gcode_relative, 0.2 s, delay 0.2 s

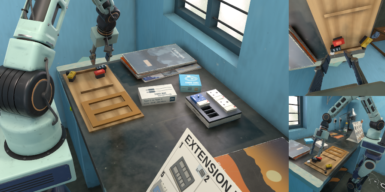R 346 528 86, -5 45 -89, -99 -11 0, 56. Base. Camera 63 -614 705, 32 75 -58, 92 -40 0

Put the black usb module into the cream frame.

G91 G1 X-0.2 Y1.7 Z-7.3
